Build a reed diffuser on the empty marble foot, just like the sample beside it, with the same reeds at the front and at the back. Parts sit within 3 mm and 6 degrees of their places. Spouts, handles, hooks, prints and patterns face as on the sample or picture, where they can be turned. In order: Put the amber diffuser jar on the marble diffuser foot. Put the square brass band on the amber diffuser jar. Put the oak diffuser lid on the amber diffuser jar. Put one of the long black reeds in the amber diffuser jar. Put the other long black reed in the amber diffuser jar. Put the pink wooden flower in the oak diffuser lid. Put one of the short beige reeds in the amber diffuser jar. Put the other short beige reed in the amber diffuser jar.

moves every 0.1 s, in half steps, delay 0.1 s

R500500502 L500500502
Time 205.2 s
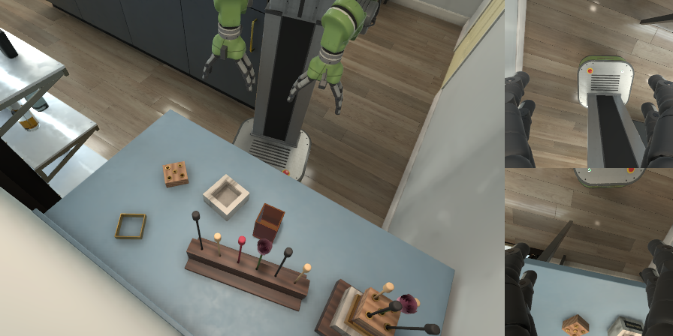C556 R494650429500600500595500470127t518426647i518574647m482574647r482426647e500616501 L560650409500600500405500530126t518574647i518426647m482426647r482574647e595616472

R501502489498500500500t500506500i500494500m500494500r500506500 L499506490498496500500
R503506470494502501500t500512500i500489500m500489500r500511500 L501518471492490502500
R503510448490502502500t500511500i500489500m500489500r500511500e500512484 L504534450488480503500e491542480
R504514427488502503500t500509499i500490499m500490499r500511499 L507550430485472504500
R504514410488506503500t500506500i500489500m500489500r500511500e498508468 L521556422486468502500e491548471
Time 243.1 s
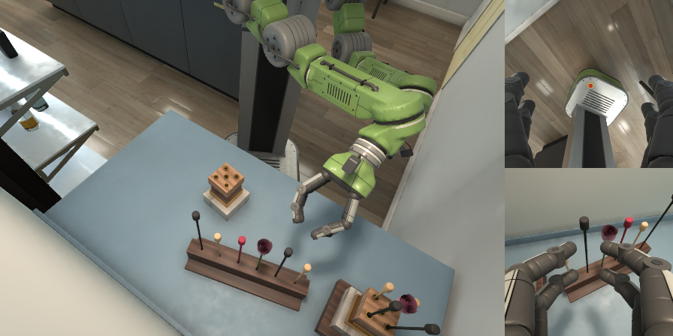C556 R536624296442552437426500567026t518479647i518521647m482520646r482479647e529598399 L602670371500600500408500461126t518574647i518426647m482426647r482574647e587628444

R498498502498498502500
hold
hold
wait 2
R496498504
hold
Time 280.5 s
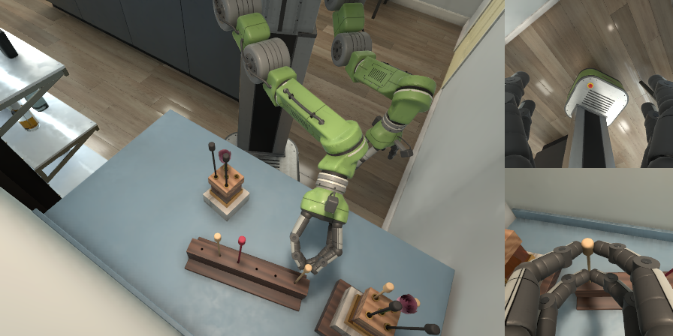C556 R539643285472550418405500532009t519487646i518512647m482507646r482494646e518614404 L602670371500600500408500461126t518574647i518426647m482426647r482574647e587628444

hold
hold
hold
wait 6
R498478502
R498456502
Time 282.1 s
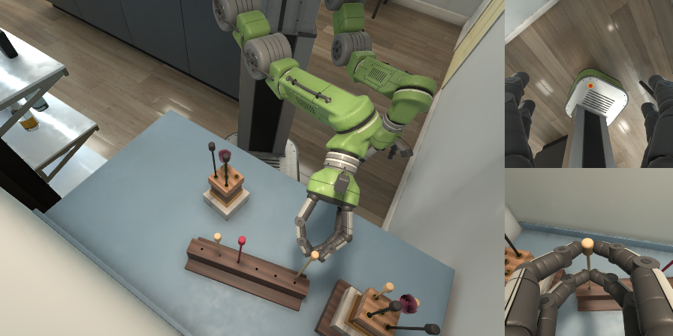C556 R537625288469550419407500536009t519487647i518512647m482507646r482494646e519610405 L602670371500600500408500461126t518574647i518426647m482426647r482574647e587628444

R456464570500532502500
R452472580498536502500
R452472582498536502500
R450472582500538502500
R450472580500538502500
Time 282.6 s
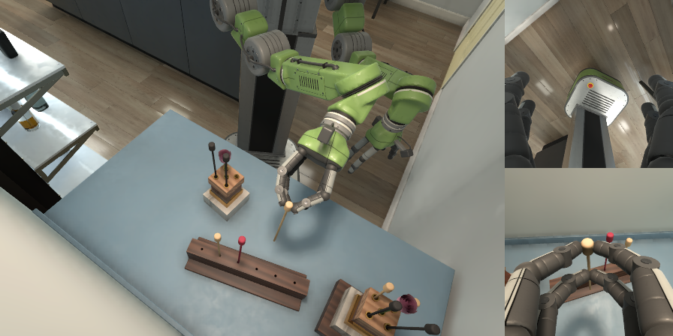C556 R526617307448549430419500559009t519487647i518512647m482507646r482494646e519613411 L602670371499600500408500461126t518574647i518426647m482426647r482574647e587628444

R450472578500538502500
R450472580500538502500
R450472580500538504500
R452472576500538504500
R458478566500534502500
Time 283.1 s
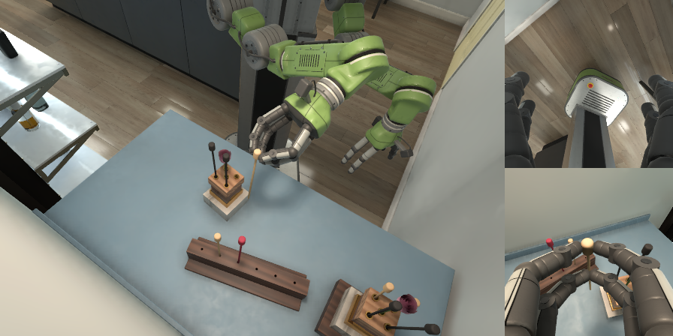C556 R513610328428548450443500582009t519487647i518512647m482507646r482494646e518612416 L602670371499600500408500461126t518574647i518426647m482426647r482574647e587628444

R466486554500528502500
R476502536502518502500
R486516518
R494514506
hold
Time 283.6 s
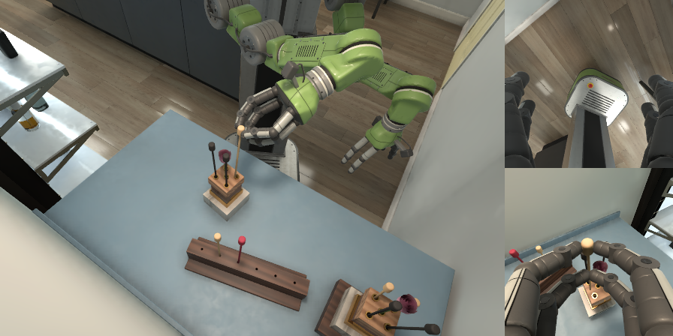C556 R507610338420547462457499590009t519487647i518512647m482507646r482494646e516611419 L602670371500600500408500461126t518574647i518426647m482426647r482574647e587628444

R498500502500502500500
hold
hold
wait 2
R502502512
R508506520
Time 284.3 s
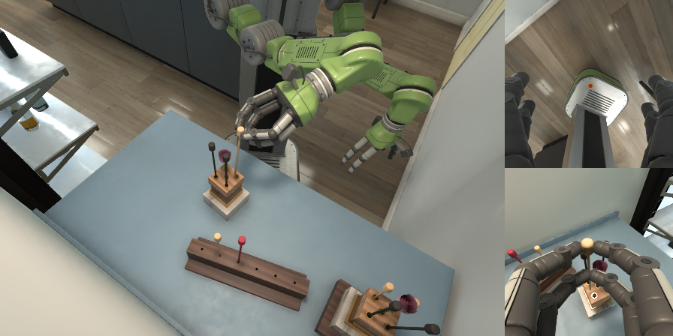C556 R507610338420547463458499591009t519487647i518512647m482507646r482494646e516611419 L602670371500600500408500461126t518574647i518426647m482426647r482574647e587628444

R506510520
R502514512
R500522506
R498528502
R494540502
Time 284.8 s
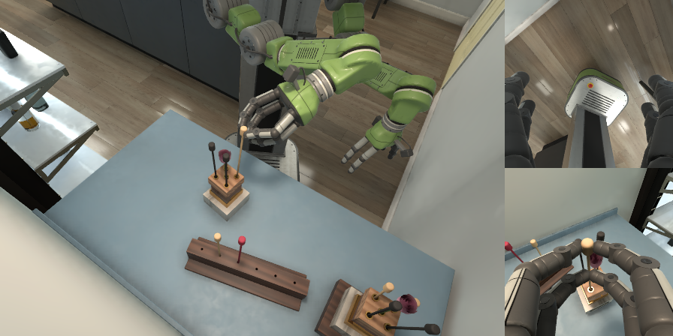C556 R508614341420547463457499591009t519487647i518512647m482507646r482494646e516614422 L602670371500600500408500461126t518574647i518426647m482426647r482574647e587628444

R494550502
R494554504
R494554504
R494556502
R494554502500500500500
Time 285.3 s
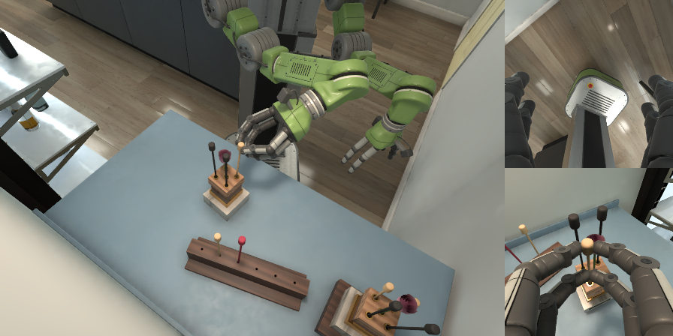C556 R507628341420547463458499591009t519487647i518512647m482507646r482494646e513621424 L602670371500600500408500461126t518574647i518426647m482426647r482574647e587628444

R496550502
R496544502
R496532502
R496518502
R498508502
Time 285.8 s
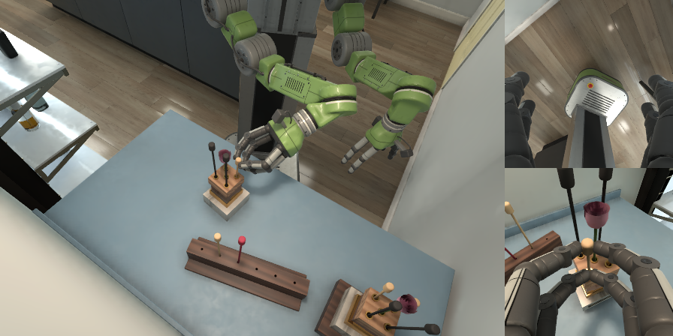C556 R506640341420547463458498591009t519487647i518512647m482507646r482494646e512625425 L602670371500600500408500461126t518574647i518426647m482426647r482574647e587628444

hold
hold
Rt500505498i500493498m500496498r500504498
Rt500502499i500498499m500498499r500501499
Rt500499500i500501500m500501500r500499500
Rt500499500i500501500r500499500
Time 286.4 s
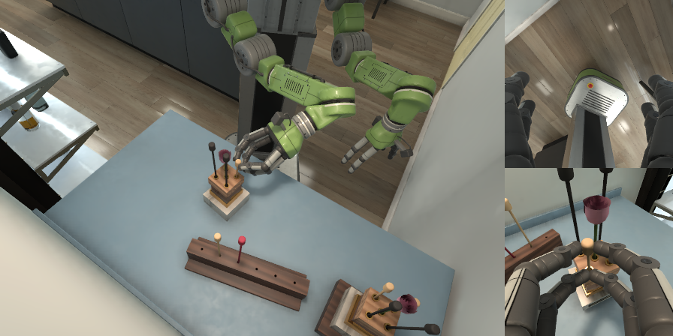C556 R506641341420547463458498591013t519485647i518513647m482508646r482493646e512625426 L602670371500600500408500461126t518574647i518426647m482426647r482574647e587628444

Rt500498500i500502500m500502500r500498500
Rt500497500i500502500m500503500r500498500
Rt500494500i500506500m500508500r500493500
Rt500494500i500507500m500511501r500489501
Rt500497500r500489501
hold
Ri500501499m500503500
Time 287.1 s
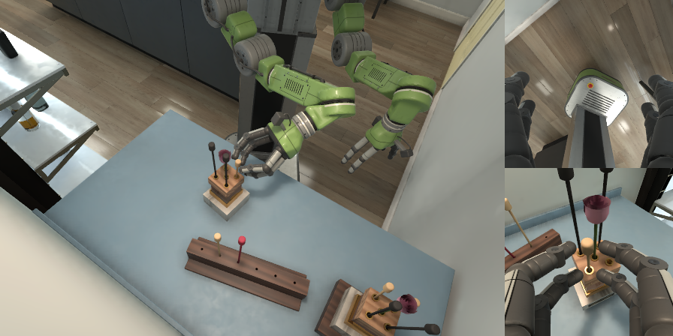C556 R506641341420547463458498591025t519479647i518520647m482518646r482483647e512625426 L602670371500600500408500461126t518574647i518426647m482426647r482574647e587628444

hold
R502496504
R518492510
R536486508500496498500
R544482480502484496500
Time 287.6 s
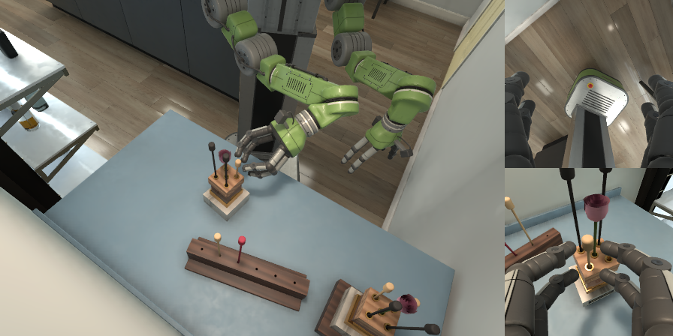C556 R511640342420547462457498590026t519479647i518521646m482520647r482480647e514624426 L602670371500600500408500461126t518574647i518426647m482426647r482574647e587628444

R542484446504474492500
R528500420500472498500
R512518404494472504500
R498534404488474510500
R486538412484474514500
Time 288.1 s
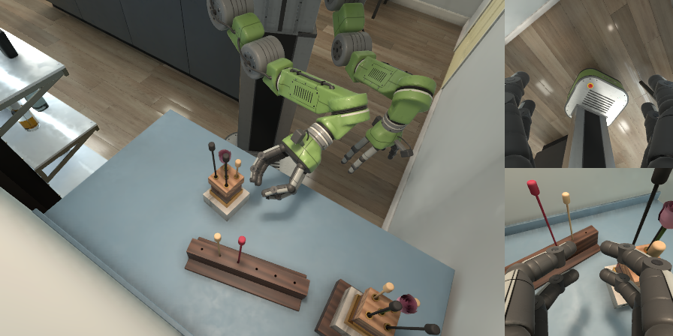C556 R517642320430545445437498578026t519479647i518521646m482520647r482480647e517623418 L602670371500600500408500461126t518574647i518426647m482426647r482574647e587628444

R468528430484470512500
R452512452486466510500
R440498476488466506500
R438484492492466504500
R448482502494472502500
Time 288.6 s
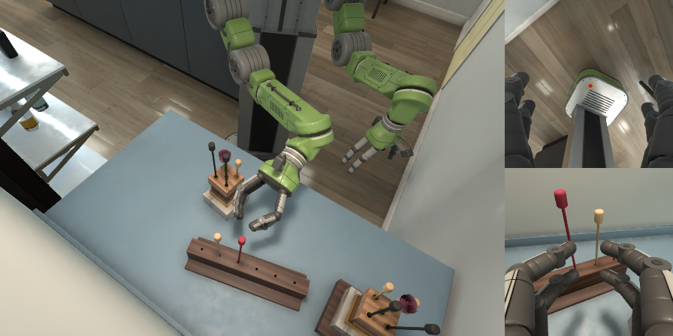C556 R507644308443533425420500560026t519479647i518521646m482520647r482480647e508630422 L602670371499600500408500461126t518574647i518426647m482426647r482574647e587628444

R464484504496482502500
R482492502498492502500
hold
R500500502
hold
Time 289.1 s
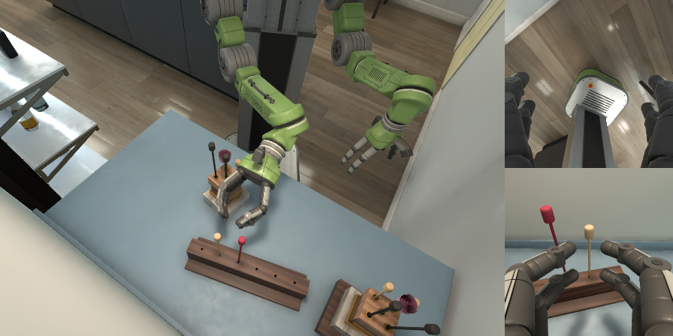C556 R501642308452531418414500550026t519479647i518521646m482520647r482480647e501635429 L602671371500600500408500461126t518574647i518426647m482426647r482574647e587628444

R496498502
R488502488500498498500
R480506474
R478506470
R478504470
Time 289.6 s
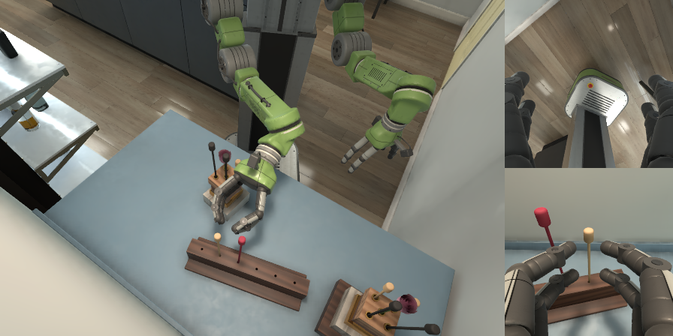C556 R499643304453531417413500550026t519479647i518521646m482520647r482480647e500635427 L602670372500600500408500461126t518574647i518426647m482426647r482574647e587628444

R482504474500498500500
R486504482
R492500492
hold
hold
